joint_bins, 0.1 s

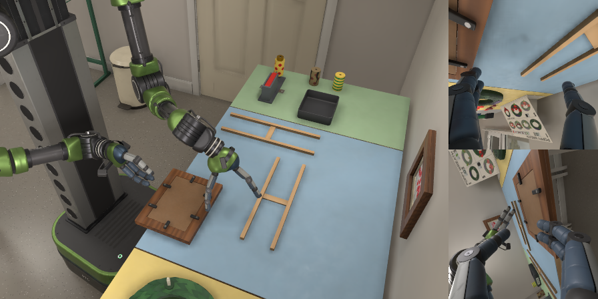R joints -68 -35 111 -114 -76 -60, 367 -84 842, 93 8 -35, -36 13 -92, 44, tips 0 -30 145, 12 30 146, -12 30 146. L joints -29 9 97 -39 -60 -94, 625 -17 835, 49 -34 -80, 73 66 17, 126, tips 0 75 145, 12 -75 146, -12 -74 147. Torso joints 565. Base. Camera 994 -627 1722, -39 60 -69, 84 54 0

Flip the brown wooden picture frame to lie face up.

133 132 107 110 120 143 88 128 126 128 128 130 128 128 129 128 130 127 131 130 127 125 255 128 128 128 128 128 128 128 128 128 128 128 128 128
